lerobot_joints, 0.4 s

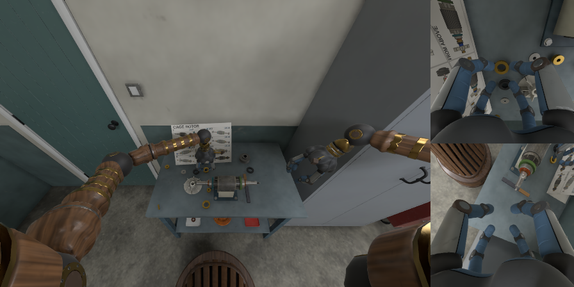R joints 88 99 -108 120 114 -59 35, 494 -400 287, 0 43 -90, 96 -24 -11, 58, tips 0 -39 179, 38 0 179, 0 39 179, -39 0 179. L joints 28 63 -95 84 63 -83 104, 695 60 66, 0 0 -100, -71 -70 0, 53, tips 0 36 179, 36 0 179, 0 -36 179, -36 0 179. Torso joints 469. Base. Head 0 46. Camera 117 -3 894, 69 0 -72, 0 -100 0
{"right_j1.pos": 87.9, "right_j2.pos": 99.4, "right_j3.pos": -107.8, "right_j4.pos": 120.4, "right_j5.pos": 114.4, "right_j6.pos": -58.8, "right_j7.pos": 35.3, "right_grip.pos": 30, "right_thumb_x.pos": 0.0, "right_thumb_y.pos": -38.8, "right_thumb_z.pos": 178.7, "right_index_x.pos": 38.3, "right_index_y.pos": 0.1, "right_index_z.pos": 179.2, "right_middle_x.pos": 0.4, "right_middle_y.pos": 38.7, "right_middle_z.pos": 178.9, "right_ring_x.pos": -39.0, "right_ring_y.pos": -0.4, "right_ring_z.pos": 178.9, "left_j1.pos": 28.2, "left_j2.pos": 62.8, "left_j3.pos": -94.9, "left_j4.pos": 84.3, "left_j5.pos": 63.0, "left_j6.pos": -83.0, "left_j7.pos": 103.5, "left_grip.pos": 27, "left_thumb_x.pos": 0.0, "left_thumb_y.pos": 36.3, "left_thumb_z.pos": 179.2, "left_index_x.pos": 36.3, "left_index_y.pos": -0.1, "left_index_z.pos": 178.8, "left_middle_x.pos": 0.0, "left_middle_y.pos": -35.8, "left_middle_z.pos": 178.5, "left_ring_x.pos": -36.2, "left_ring_y.pos": 0.3, "left_ring_z.pos": 178.6, "t1.pos": 469.1, "forward.pos": 0.0, "left.pos": 0.0, "turn_left.pos": 0.0, "pan.pos": -0.1, "tilt.pos": 46.1}

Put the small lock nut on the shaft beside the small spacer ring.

{"right_j1.pos": 87.8, "right_j2.pos": 99.4, "right_j3.pos": -107.8, "right_j4.pos": 120.2, "right_j5.pos": 114.4, "right_j6.pos": -58.9, "right_j7.pos": 35.3, "right_grip.pos": 29, "right_thumb_x.pos": 0.0, "right_thumb_y.pos": -38.8, "right_thumb_z.pos": 178.6, "right_index_x.pos": 38.4, "right_index_y.pos": 0.1, "right_index_z.pos": 179.2, "right_middle_x.pos": 0.4, "right_middle_y.pos": 38.9, "right_middle_z.pos": 178.9, "right_ring_x.pos": -39.1, "right_ring_y.pos": -0.4, "right_ring_z.pos": 178.8, "left_j1.pos": 28.1, "left_j2.pos": 61.3, "left_j3.pos": -95.4, "left_j4.pos": 82.3, "left_j5.pos": 61.8, "left_j6.pos": -81.5, "left_j7.pos": 102.2, "left_grip.pos": 27, "left_thumb_x.pos": 0.0, "left_thumb_y.pos": 36.4, "left_thumb_z.pos": 179.2, "left_index_x.pos": 35.7, "left_index_y.pos": -0.1, "left_index_z.pos": 178.8, "left_middle_x.pos": 0.0, "left_middle_y.pos": -35.9, "left_middle_z.pos": 178.5, "left_ring_x.pos": -36.3, "left_ring_y.pos": 0.3, "left_ring_z.pos": 178.6, "t1.pos": 469.1, "forward.pos": -0.1, "left.pos": 0.0, "turn_left.pos": 0.0, "pan.pos": -0.2, "tilt.pos": 46.2}
